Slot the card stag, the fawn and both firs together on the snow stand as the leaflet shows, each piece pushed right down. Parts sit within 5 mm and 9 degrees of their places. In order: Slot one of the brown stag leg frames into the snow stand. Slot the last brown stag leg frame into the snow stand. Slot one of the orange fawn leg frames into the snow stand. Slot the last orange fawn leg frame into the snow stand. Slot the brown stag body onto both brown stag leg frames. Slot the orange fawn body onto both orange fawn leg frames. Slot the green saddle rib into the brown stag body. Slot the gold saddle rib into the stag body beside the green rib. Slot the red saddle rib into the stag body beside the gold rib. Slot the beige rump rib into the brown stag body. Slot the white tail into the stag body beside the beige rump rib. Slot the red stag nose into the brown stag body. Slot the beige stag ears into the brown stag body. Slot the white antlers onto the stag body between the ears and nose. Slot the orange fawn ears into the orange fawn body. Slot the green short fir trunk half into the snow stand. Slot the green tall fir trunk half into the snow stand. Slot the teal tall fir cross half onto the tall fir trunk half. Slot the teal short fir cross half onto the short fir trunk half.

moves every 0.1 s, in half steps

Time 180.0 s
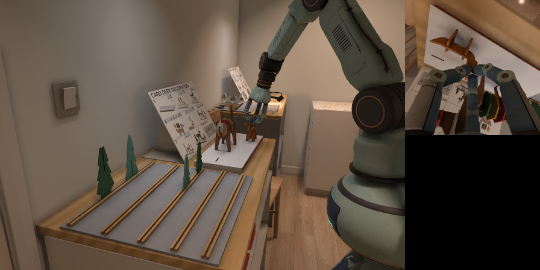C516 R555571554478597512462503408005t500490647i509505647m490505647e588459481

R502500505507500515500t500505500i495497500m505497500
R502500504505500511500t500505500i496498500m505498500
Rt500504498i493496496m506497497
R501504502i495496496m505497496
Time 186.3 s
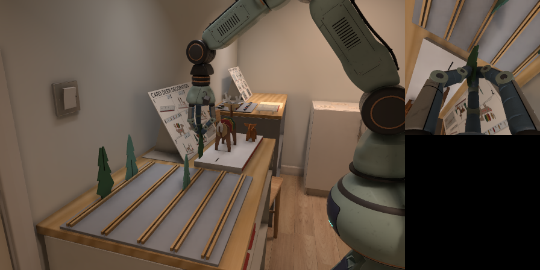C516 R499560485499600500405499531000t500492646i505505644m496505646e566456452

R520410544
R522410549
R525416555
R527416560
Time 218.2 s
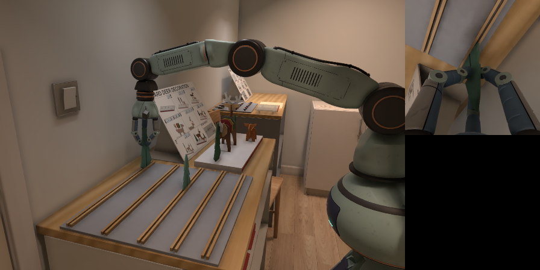C516 R450576493495600495405497530000t500492645i504505645m495505644e532504464

hold
hold
R500502500
R500506500
hold
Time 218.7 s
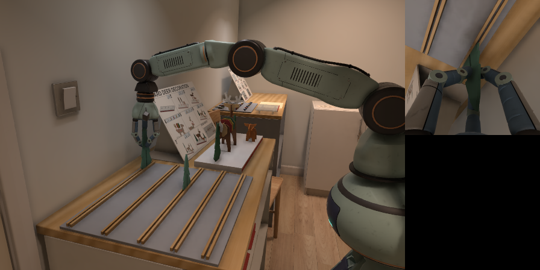C516 R450577493495600495405497530000t500492645i504506645m495506644e532505464

hold
Rt500522485i474482476m525483477
Rt500508496i490493494m510494494
Rt500499500i501500500m499500500
Rt500497500i503501500m498501500
Rt500496500i504502500m496502500
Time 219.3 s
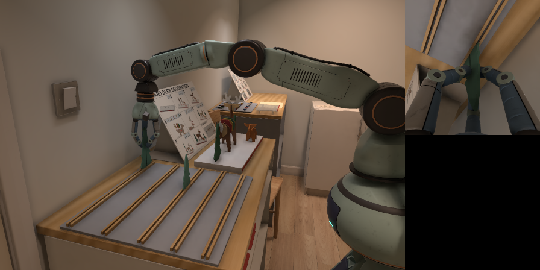C516 R450577493495600495405497530005t500489645i507507646m492507645e532505464

Rt500492500i508503500m494502500
Rt500491501i508502501m493502501
Rt500495501
Rt500499501i504500501m496501501
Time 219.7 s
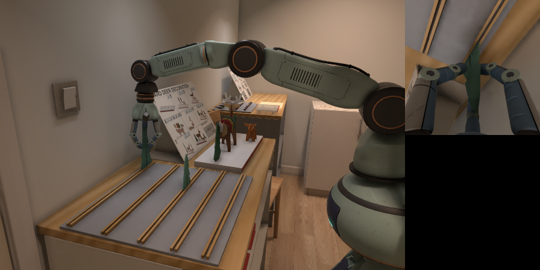C516 R450578493495600495405497530019t500481646i514509646m486509646e532505464

hold
hold
Rm499500501
hold
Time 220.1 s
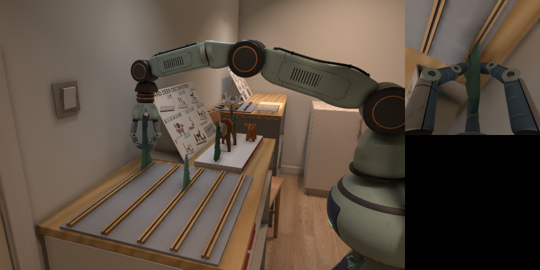C516 R450578493495600495405497530021t500482646i515509647m484509646e532505464

R500498500
R500488500503500503500
R500474500505502506500
R501460497508502507500
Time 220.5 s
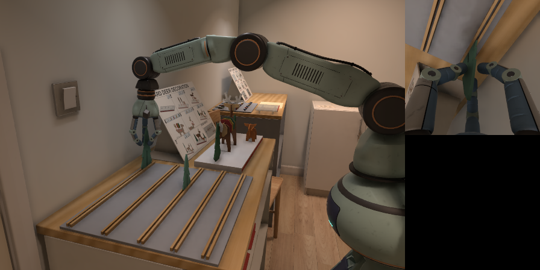C516 R449574493492600498405493531021t500482646i515509647m484509647e534500463

R501452497510502508500t500505500i496498500m505497500
R499456498510502507500
R499468498507502506500t500505500i496498500m505497500
R500484500t500505500i495497500m505497500
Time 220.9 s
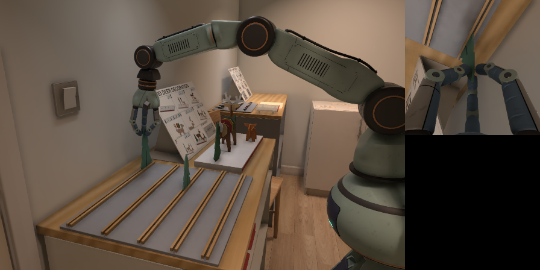C516 R449565492487599504406486531011t500487646i512507647m488507647e537491460

R501494502t500505500m505497500
Rt500505500i495497500m505497500
Rt500506497i492495495m509495495
Rt500518488i477486482m523486481
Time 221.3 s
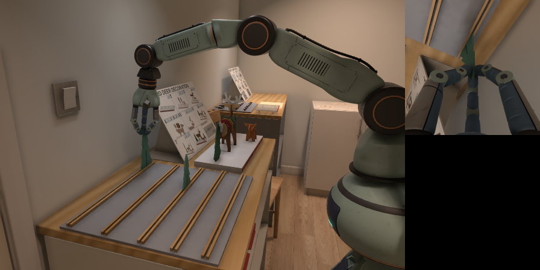C516 R449565493487599504406486531003t500490647i507506646m493506647e537490460

Rt500528479i467480468m533479467
R500498500t500530477i467479465m533479464
R500486500
R500472500i468479467m532479466
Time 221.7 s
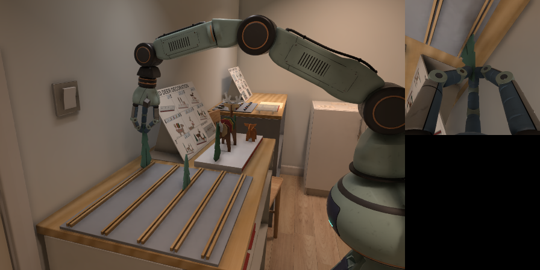C516 R449563492487599504406486531000t500492645i505505644m495505645e538490460

R510458502500494500500t500528479
R524450505500488500500
R533452505500480500500
R537458505499472498500
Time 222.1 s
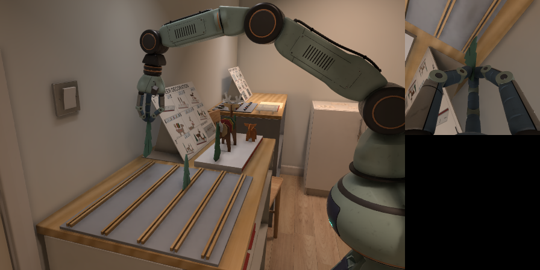C516 R456552493487599502402487517000t500492645i505505644m496505645e544480460

R541462508499466498500
R543464509501464497500
R545464508501464497500
R544466506498464496500
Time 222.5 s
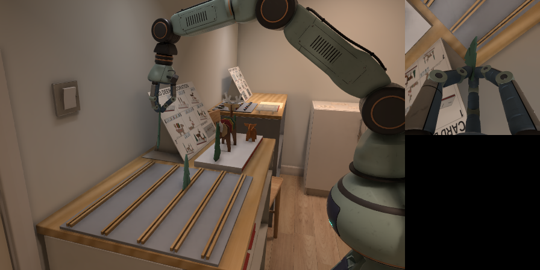C516 R465545495487599499401487493000t500492645i505505644m496505645e549473460

R545466508500464496500
R546468510501464497500
R548468509501464497500
R550470508501464497500
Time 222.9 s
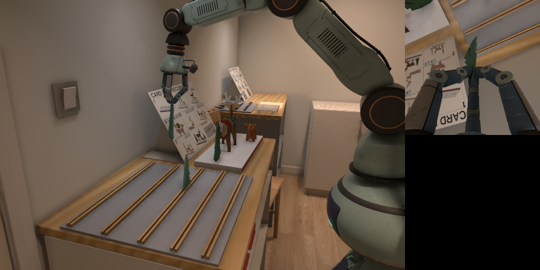C516 R475538497490599497407489466000t500492645i505505644m496505645e557466459

R549470507501464497500
R548470509500464496500
R550472508500464496500
R550474508501464497500
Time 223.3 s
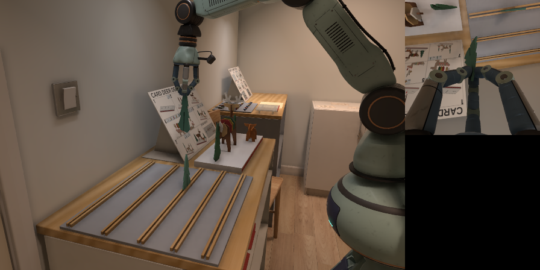C516 R486532498493600495420491441000t500492645i505505644m496505645e564460458

R550474508501464497500
R550474508501464497500
R551476510501464497500
R552476509501464497500
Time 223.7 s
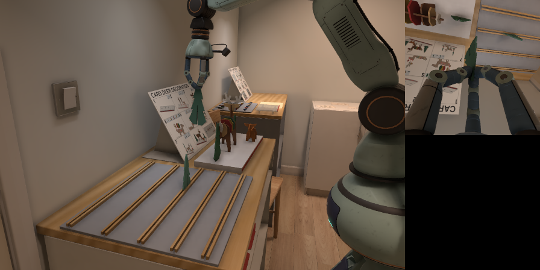C516 R498527500495600494439492421000t500492645i505505644m496505645e571455457

R552478509502464499500
R552480508502466499500
R552486509503470497500
R550492508501476497500
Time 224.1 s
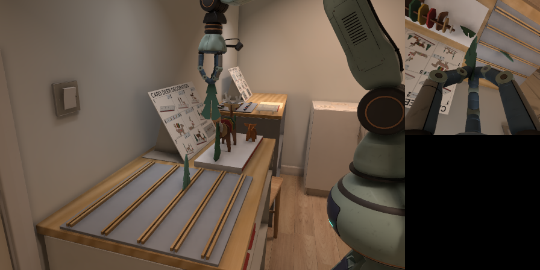C516 R509523502497600495460494409000t500492645i505505644m496505645e578450454

R540504506502484499500
R524512505
R510510502
R502502499499500498500
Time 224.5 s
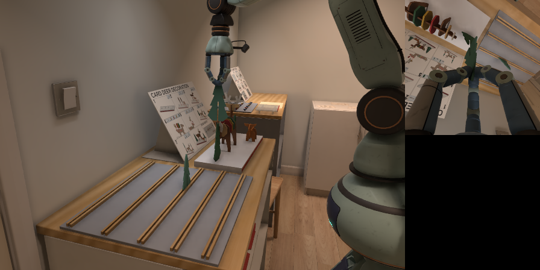C516 R514525503498600495464495407000t500492645i505505644m496505645e582448453

R500500500
hold
hold
R501504502500502500500
R501510502502506499500
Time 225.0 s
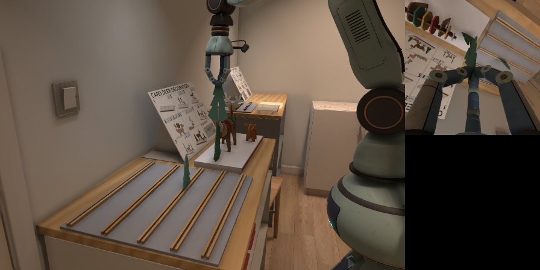C516 R514525503498600495464495407000t500492645i505505644m496505645e581449453

R501514502
R500518500
R500530500
R500540500
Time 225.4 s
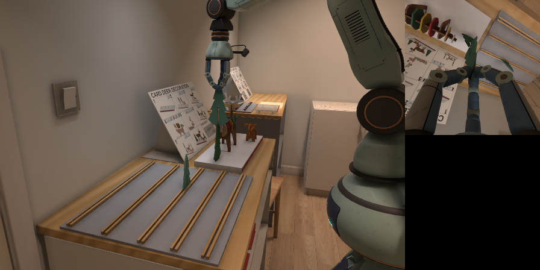C516 R514530503498600496462495408000t500492645i505505644m496505645e581449453

R500550500
R500556500
R499548498
R499536498
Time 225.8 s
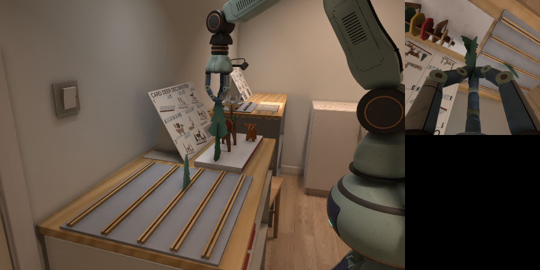C516 R514541503499600496462495408000t500492645i505505644m496505645e579450455

R500518500
hold
hold
R500502500
R498504501
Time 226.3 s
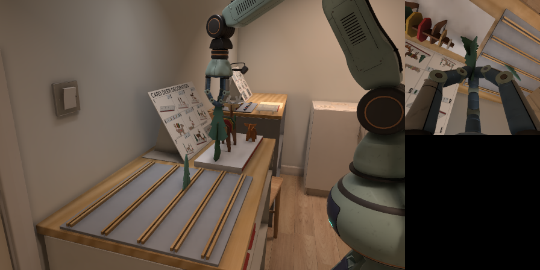C516 R514543503498600496462495408000t500492645i505505644m496505645e578451455

R498510501
R500516500
R500526500
R500532500
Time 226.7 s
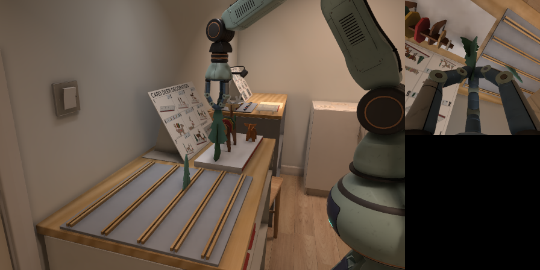C516 R514547503498600496462495408000t500492645i505505644m496505645e577452456

R500540500
R500544500
R500540500
R502534499
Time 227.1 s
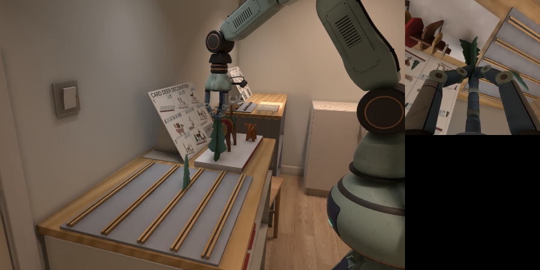C516 R514556503499600496462495408000t500492645i505505644m496505645e574454458

R502518499
hold
hold
Rt500522485i474484477m526483476
Rt500508496i490494494m510494494
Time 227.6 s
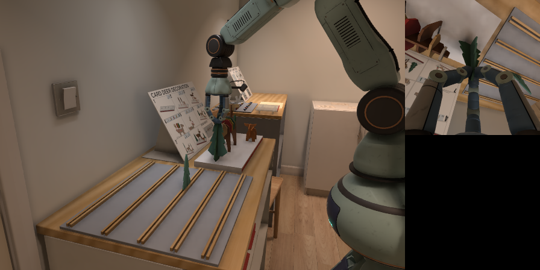C516 R514558503498600496462495408000t500491645i505505644m495505645e574454459

Rt500499500i501500500m499500500
Rt500497500i502501500m498502500
Rt500496499i504502499m496502499
Rt500494500i506503501m493503501
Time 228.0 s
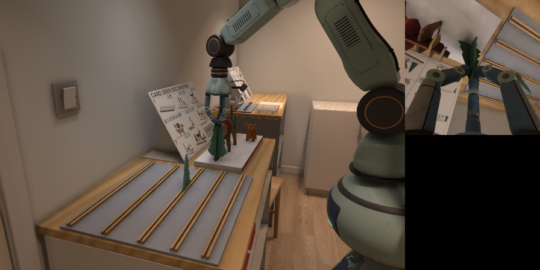C516 R514558503498600496462495408006t500487646i508506645m493507645e574454459

Rt500494500i506502501m493502501
Rt500497501i505502502m494502502
Rt500499501
Ri502501501
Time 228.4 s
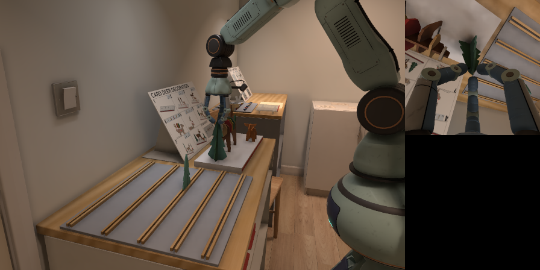C516 R514558503498600496462495408018t500482646i514509646m486509646e574454459

Rm499500500
Rm499500500
Ri501500500
R500498500t500505500i496497500m504497500
R500484500
R500472500t500505500m504497500
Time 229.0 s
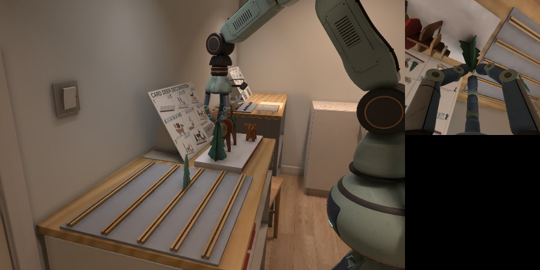C516 R514556503498600496462495408012t500486647i512507647m488507647e574454458

R500478500t500505500i495497500m505497500
R500494500t500505500m505497500
R500502500t500505500i495497500m505497500
R500504500t500505500i495497500m505497500
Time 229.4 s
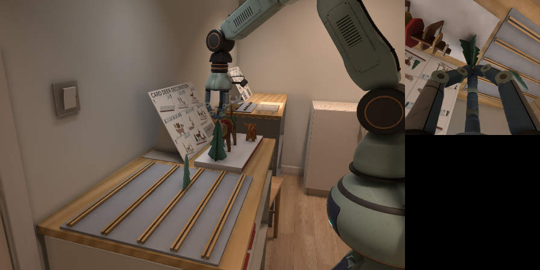C516 R514554503498600496462495408001t500492647i508505647m493504647e575453458

Rt500503499i496497498m505497498
R500502500t500507497i491495495m509495495
R500504500t500505497i494496496m507496496
R500504500t500505498
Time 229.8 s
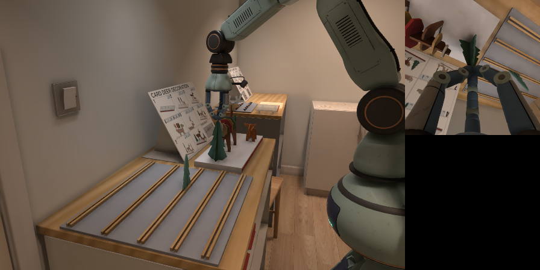C516 R514555503498600496462495408000t500493647i507504647m494504647e575453458

hold
hold
R500488500t500503498i496497497m505497497
R498476496500502500500t500497499i501501499m499501499
R493470485501506502500t500491499i507504499m493504499
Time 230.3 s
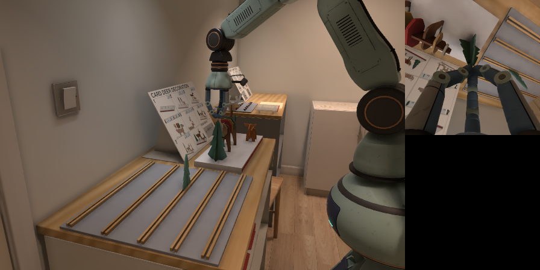C516 R514553503498600496461495408000t500492647i507504647m493504647e575453457

R487474475501512502500t500490500i509505500m491505500
R483482468501520502500m492505500
R483490466501526502500
R480496461503532503500
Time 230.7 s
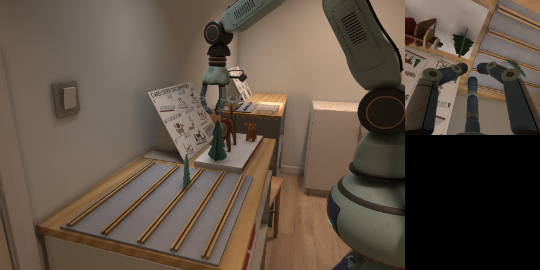C516 R511548496496600497449496414019t500482647i515509647m485509646e577451453

R478498460503534503500
R478500460503536503500
R479504459503536503500
R479506459503536503500
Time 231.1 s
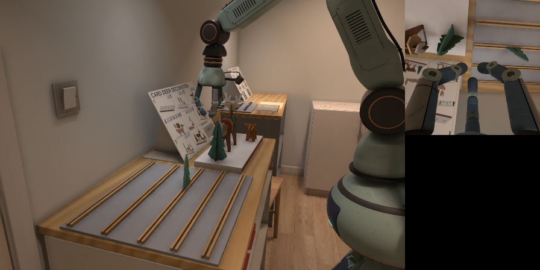C516 R506549488494600502428497431021t500482647i516509647m484509647e578449449

R479506459503534501500
R477506458503536501500
R478508460503536503500
R479510459503536503500
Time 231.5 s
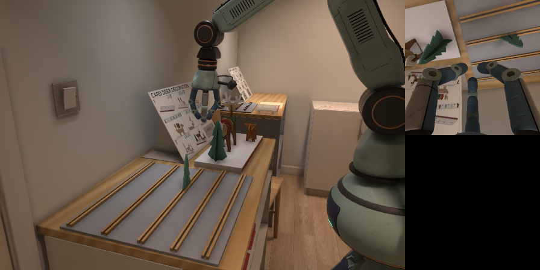C516 R501550479494600506412498453021t500482647i516509647m484509647e576449446

R480510461503534501500
R478512460504534500500
R478512460504536500500
R479514459503536501500
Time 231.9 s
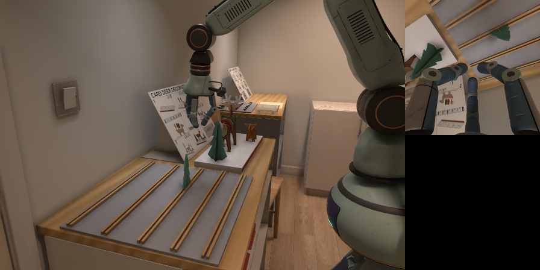C516 R496552470496599511402499478021t500482647i516509647m484509647e572451443

R480516461502536499500
R478516461504536498500
R478518461504536498500
R481520462504534500500
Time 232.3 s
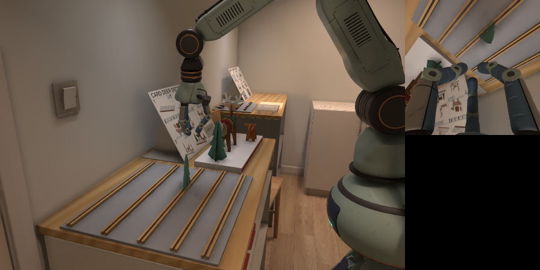C516 R492556462501599514400500506021t500482647i516509647m484509647e566454441

R482522464504532500500
R483524468504530498500
R483526472502526499500
R489526481500516500500
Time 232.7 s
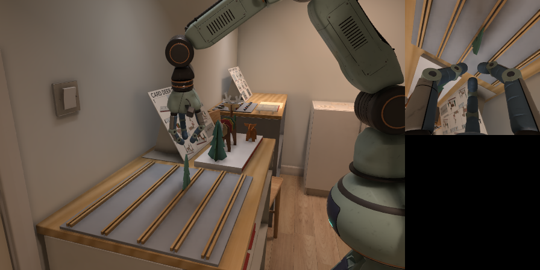C516 R488561455505598517404500528021t500482647i516509647m484509647e560458438

R494526487500508500500
R497516493
hold
R500500500
